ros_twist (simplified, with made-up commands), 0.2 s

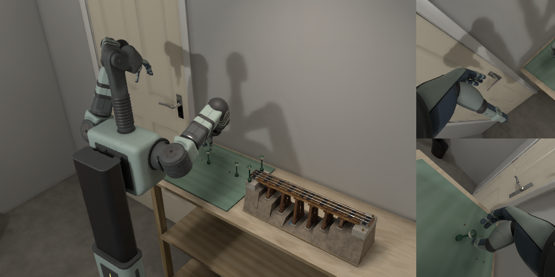R 566 34 962, 1 1 -100, 32 95 1, 34, tips 12 16 104, 20 63 105, 5 62 105, -9 34 55. L 482 328 1309, 0 0 -100, -100 0 0, 81, tips 13 10 103, 18 -89 104, 3 -89 105, -11 -90 102. Base. Camera -814 -1076 2092, 67 53 -52, 60 -80 -6

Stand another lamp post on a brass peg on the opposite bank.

right_twist: {linear: {x: -0.003, y: -0.002, z: -0.051}, angular: {x: 0.00, y: 0.00, z: 0.00}}
right_gripper: {position: 0.027}
right_thumb: {thumb_x: 0.000, thumb_y: 0.022, thumb_z: 0.000}
right_index: {index_x: 0.003, index_y: -0.021, index_z: 0.000}
right_middle: {middle_x: 0.000, middle_y: -0.019, middle_z: 0.000}
right_ring: {ring_x: 0.000, ring_y: 0.000, ring_z: 0.000}
left_twist: {linear: {x: 0.000, y: 0.000, z: 0.000}, angular: {x: 0.00, y: 0.00, z: 0.00}}
left_gripper: {position: 0.081}
left_thumb: {thumb_x: 0.000, thumb_y: 0.000, thumb_z: 0.000}
left_index: {index_x: 0.000, index_y: 0.000, index_z: 0.000}
left_middle: {middle_x: 0.000, middle_y: 0.000, middle_z: 0.000}
left_ring: {ring_x: 0.000, ring_y: 0.000, ring_z: 0.000}
cmd_vel: {linear: {x: 0.000, y: 0.000}, angular: {z: 0.00}}
